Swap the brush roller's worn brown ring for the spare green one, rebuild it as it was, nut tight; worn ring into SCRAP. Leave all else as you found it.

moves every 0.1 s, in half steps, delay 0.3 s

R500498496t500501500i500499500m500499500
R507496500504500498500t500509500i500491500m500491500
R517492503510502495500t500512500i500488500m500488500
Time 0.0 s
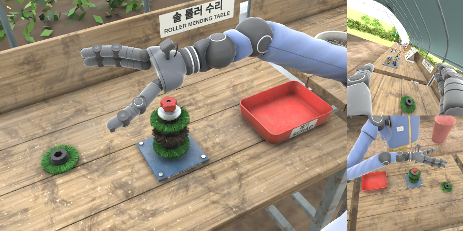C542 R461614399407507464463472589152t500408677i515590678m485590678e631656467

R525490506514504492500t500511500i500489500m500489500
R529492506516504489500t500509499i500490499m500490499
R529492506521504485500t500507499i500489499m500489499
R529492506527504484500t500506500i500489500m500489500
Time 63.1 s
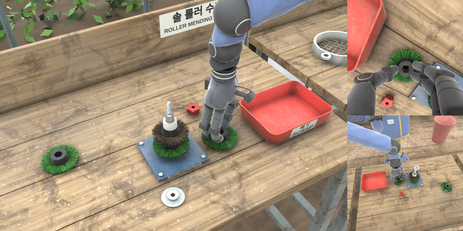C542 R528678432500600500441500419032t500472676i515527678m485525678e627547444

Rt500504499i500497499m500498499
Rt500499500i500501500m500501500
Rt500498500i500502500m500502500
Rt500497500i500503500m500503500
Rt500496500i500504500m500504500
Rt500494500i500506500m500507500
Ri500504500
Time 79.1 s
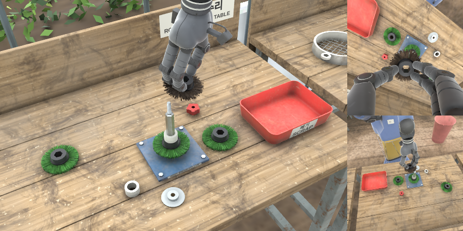C542 R506625425485598513440501420032t500472676i515528678m485525678e622522428

R591532531507510504500e591538517
R589542532502510497500e578542518
R587544531500510496500e573544515
R588546529500510496500e573546512
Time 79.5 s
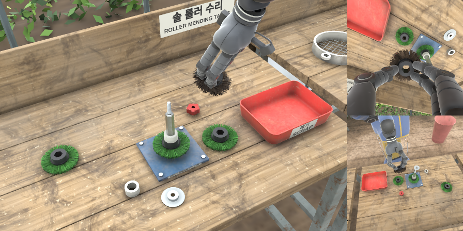C542 R526629431473592527434503425032t500473676i515528678m485525678e648526432

R588546529499510494500e571548511
R582544527492510490500e557544510
R573542527485508486500e544540509
R564538526478506482500e528534508
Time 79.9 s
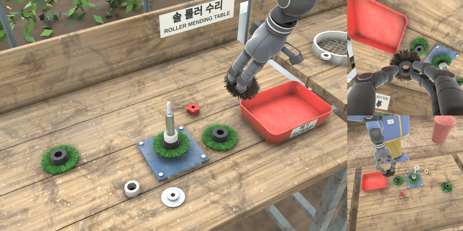C542 R546639439477593529429505430032t500473676i515528678m485525678e666535435

R558534524473506479500
R553530521472506480500
R548532518476504482500
R533532511483502489500
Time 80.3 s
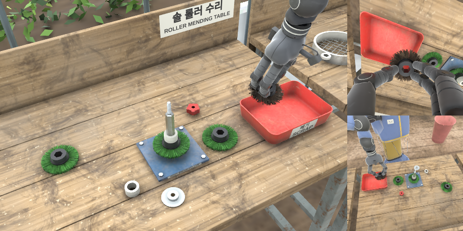C542 R562649445489598517426503433032t500473676i515528678m485525678e676544437

R516526505490502494500
R506514501
hold
hold
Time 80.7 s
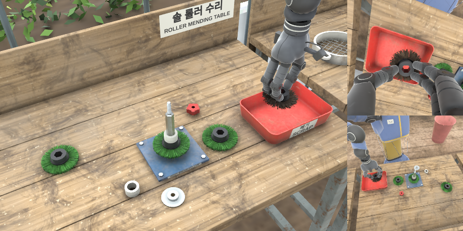C542 R571657448499600501424500435032t500473676i515528678m485525678e678549439

hold
R501510498e499504502
R501526498e500510504
R499544497e496522510
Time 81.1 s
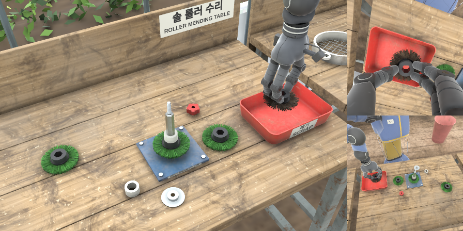C542 R572658448500600500424500435032t500473676i515528678m485525678e677550439

R499556497e496530514
R499556497e496530514
R499546497e497526512
R500534496e499520509
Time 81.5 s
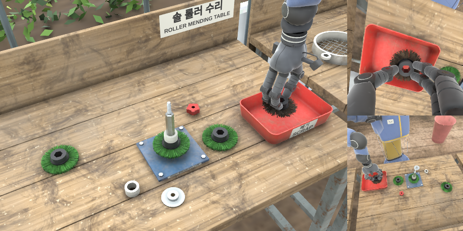C542 R572666448500600500424500435032t500473676i515528678m485525678e676551440

R500522496
R501510498
hold
hold
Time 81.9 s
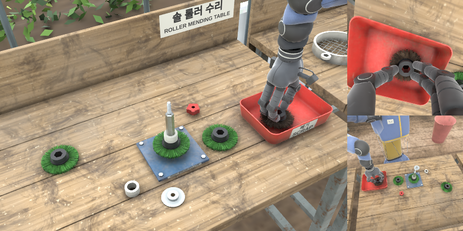C542 R572676448500600500424500435032t500473676i515528678m485525678e674556443

Rt500510497i500490498m500493498
Rt500503499i500497499m500498499
Rt500499500i500501500m500501500
Rt500498500i500502500m500502500
Rt500497500i500503500m500503500
Rt500496500i500504500m500504500
Rt500489500i500511500m500513500
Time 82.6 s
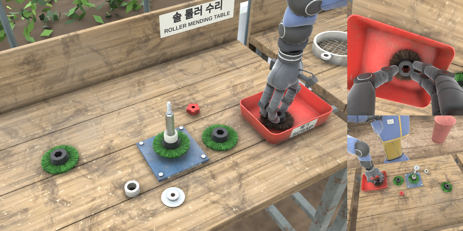C542 R572677448500600500424500435034t500471677i515529678m485526678e674557443

Ri500509500m500511500
hold
R499496497
hold
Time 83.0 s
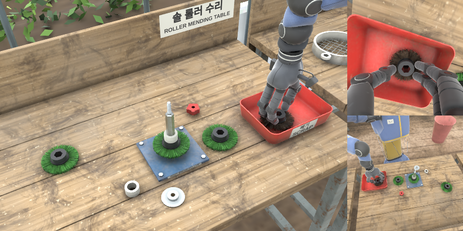C542 R572677448500600500424500435049t500464677i515536679m485534678e674557443

hold
R499494497
R499482497
R500466496502500501500
R499444494508498503500
